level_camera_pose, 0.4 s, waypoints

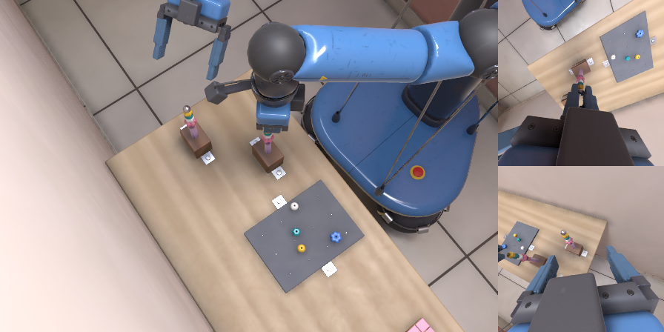R -125 809 461, -28 72 -63, -92 0 40, 94. L 28 811 346, 1 100 0, -6 0 -100, 12. Base. Camera 1002, -1 95 31, 100 2 0
R469702365472572437408500540094 L507703336501600500494500400012 B500500500

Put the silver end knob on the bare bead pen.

L506704337501600500493500400000
